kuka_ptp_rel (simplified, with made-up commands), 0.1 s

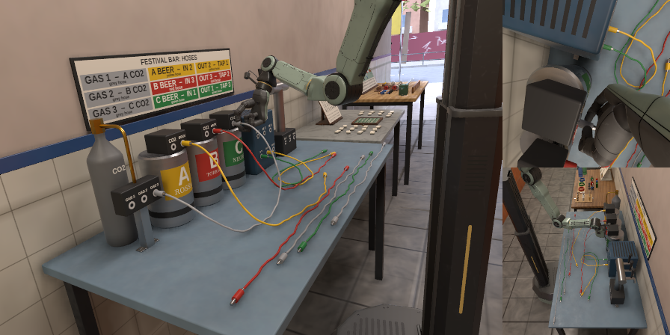R joints 35 18 90 34 -104 97, 608 -157 1062, 53 77 -35, -14 -32 -94, 1, tips 20 42 128, 24 69 131, 8 54 75, -14 52 67. Torso joints 838. Base. Camera 130 1064 1309, 32 -90 -31, -95 -31 -9

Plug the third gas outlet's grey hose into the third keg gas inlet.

PTP_REL {A1 -0.13, A2 0.44, A3 -0.63, A4 -0.05, A5 0.22, A6 0.00}
GRIP(0.0)
